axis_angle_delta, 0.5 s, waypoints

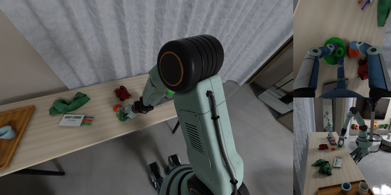R 437 241 842, 34 61 -72, 93 -11 35, 33, tips 0 -21 149, 25 14 147, -22 7 145. Base. Head -18 50. Camera 50 187 1451, 61 -20 -77, -31 -95 0

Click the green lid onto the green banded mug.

position: -2.4 -16.5 9.6; rotation: 0.03 0.06 -1.00 16.2; gripper: 1.8; thumb: 0.0 0.5 -0.2; index: 0.0 0.0 0.0; middle: 0.7 -0.8 -0.4
base: 0.0 0.0 0.0
head: 0.1 0.0
